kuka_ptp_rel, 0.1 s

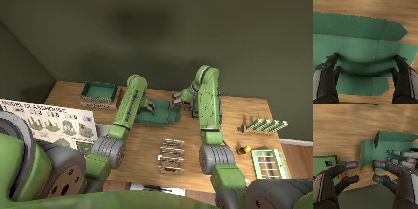R joints -9 -3 42 73 141 144 44, 490 -66 885, -2 28 -96, -7 96 28, 30, tips 18 -23 131, 18 23 131, -18 23 131, -18 -23 130. L joints -6 -13 53 56 40 -118 -40, 482 151 794, 0 -1 -100, -7 100 -1, 126, tips 18 74 146, 18 -71 148, -18 -71 147, -18 74 147. Torso joints 732. Base. Head 8 60. Camera 95 9 1562, 50 7 -87, 14 -99 0

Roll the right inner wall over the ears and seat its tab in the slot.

R: PTP_REL {A1 0.42, A2 2.40, A3 -1.19, A4 -1.82, A5 0.68, A6 -0.97, A7 0.14}
R: GRIP(30.2)
L: PTP_REL {A1 -0.07, A2 2.75, A3 -1.28, A4 -1.96, A5 -0.39, A6 0.72, A7 -0.31}
L: GRIP(114.1)
L: SET_index({index_x 0.0, index_y -1.0, index_z -0.3})
L: SET_middle({middle_x 0.0, middle_y -1.2, middle_z 0.1})
